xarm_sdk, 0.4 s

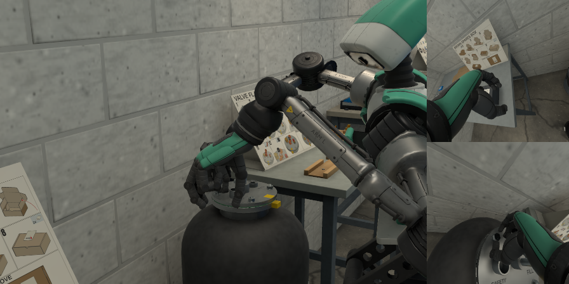R 535 -142 33, 0 0 -100, 77 -64 0, 13, tips 17 27 107, 17 67 108, 6 44 74, -10 40 66, -22 39 59. L 339 398 232, 0 -1 -100, -99 -17 1, 44, tips 15 -17 125, 24 -76 125, 6 -77 125, -10 -40 66, -22 -39 60. Base. Camera 52 1200 567, 33 -91 -26, -94 -34 -3
right.set_servo_cartesian([535.3, -142.2, 32.6, -180.0, 0.0, 50.2])
right.set_gripper_position(117)
right.move_thumb(17.5, 27.2, 106.7)
right.move_index(17.2, 67.1, 107.8)
right.move_middle(6.5, 43.9, 74.3)
right.move_ring(-9.9, 40.5, 66.2)
right.move_little(-21.6, 39.1, 59.3)
left.set_servo_cartesian([338.6, 398.4, 231.8, 179.7, -0.4, -80.2])
left.set_gripper_position(391)
left.move_thumb(15.1, -17.2, 124.5)
left.move_index(23.8, -76.1, 125.4)
left.move_middle(6.4, -76.7, 125.4)
left.move_ring(-9.6, -40.4, 66.4)
left.move_little(-21.7, -39.5, 59.6)
base.move(0.0, 0.0, 0.0)

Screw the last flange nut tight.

right.set_servo_cartesian([535.7, -141.8, 32.2, -180.0, -0.4, 50.2])
right.set_gripper_position(79)
right.move_thumb(17.5, 32.2, 106.7)
right.move_index(18.2, 62.1, 107.8)
right.move_middle(6.5, 43.9, 74.5)
right.move_ring(-9.9, 40.2, 65.6)
right.move_little(-21.4, 39.1, 59.3)
left.set_servo_cartesian([339.0, 399.1, 231.4, 179.7, -0.4, -80.2])
left.move_thumb(15.1, -17.3, 124.5)
left.move_ring(-9.6, -40.4, 66.5)
left.move_little(-21.3, -39.5, 58.9)
